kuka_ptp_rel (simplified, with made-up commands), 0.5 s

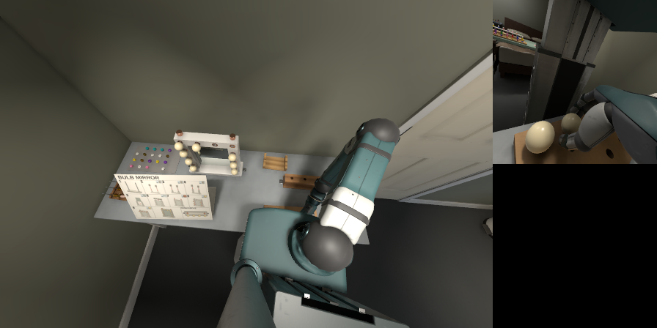R joints 21 72 117 43 -152, 184 -78 50, -39 -16 -91, -72 67 19, 44, tips 15 17 124, 21 76 125, 4 76 125. Torso joints 795. Base. Head 12 62. Camera 3 187 948, 46 10 -88, 22 -98 0

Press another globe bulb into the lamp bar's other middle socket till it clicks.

GRIP(18.7)
SET_thumb({thumb_x 0.2, thumb_y -1.2, thumb_z 0.1})
SET_index({index_x 0.0, index_y -5.7, index_z 0.0})
SET_middle({middle_x 0.0, middle_y -3.5, middle_z 0.1})
